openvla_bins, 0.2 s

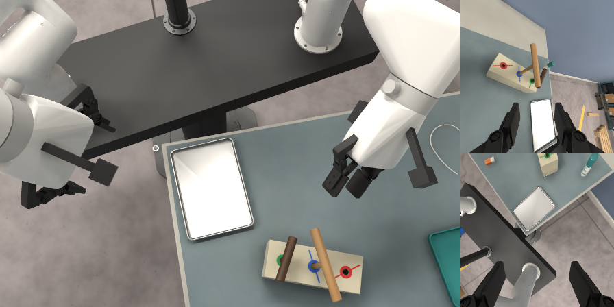R -203 3 595, 29 20 94, -42 90 -6, 89. L 189 45 669, -42 81 41, -79 -10 -61, 52. Camera 1698, 0 -30 -95

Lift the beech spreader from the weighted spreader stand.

128 128 128 128 128 128 255 124 148 134 124 108 114 149
